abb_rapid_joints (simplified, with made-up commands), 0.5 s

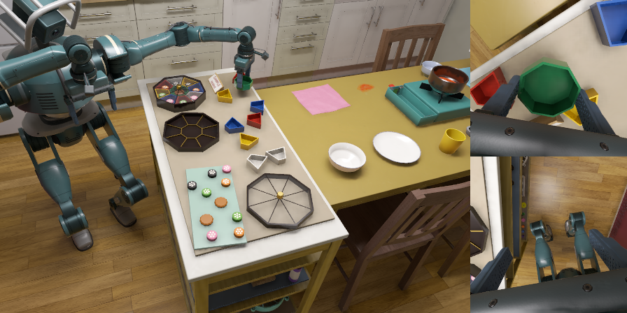R joints 125 11 -87 92 -55 98 -97, 352 21 253, 0 0 -100, 0 -100 0, 110. L joints 91 101 -80 71 86 -101 -2, 260 700 82, 0 0 -100, 45 -89 0, 76. Torso joints 257. Base. Camera 1279 -212 937, -54 47 -70, 62 78 5
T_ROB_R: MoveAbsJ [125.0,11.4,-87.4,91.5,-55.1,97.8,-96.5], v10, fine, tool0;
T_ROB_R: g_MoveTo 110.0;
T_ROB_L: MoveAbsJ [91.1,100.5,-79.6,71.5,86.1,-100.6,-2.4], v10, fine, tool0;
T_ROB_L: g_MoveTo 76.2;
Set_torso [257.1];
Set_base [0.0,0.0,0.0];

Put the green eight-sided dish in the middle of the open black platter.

T_ROB_R: MoveAbsJ [125.0,11.4,-87.3,91.5,-55.1,97.8,-96.6], v10, fine, tool0;
T_ROB_L: MoveAbsJ [89.8,102.1,-78.2,96.7,91.3,-101.5,31.5], v300, fine, tool0;
T_ROB_L: g_MoveTo 72.0;
Set_base [0.0,0.2,0.0];
